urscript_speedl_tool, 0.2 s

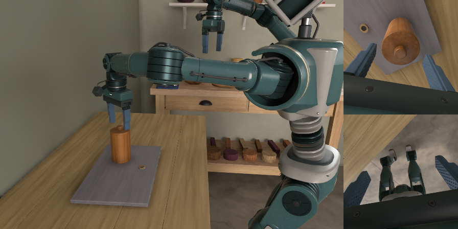R 175 115 1245, 0 100 0, 58 0 81, 110. L -178 338 931, 2 100 4, -69 -2 72, 78. Base. Camera 1372, 0 31 95, 100 -1 0

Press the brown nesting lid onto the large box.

speedl(in_tool([0.000, 0.000, 0.000, 0.00, 0.00, 0.00]), a=5) # right
rq_move(0) # right
speedl(in_tool([-0.038, -0.029, -0.135, 0.01, 0.05, 0.00]), a=5) # left
rq_move(0) # left
set_base([0.000, 0.000, 0.00])
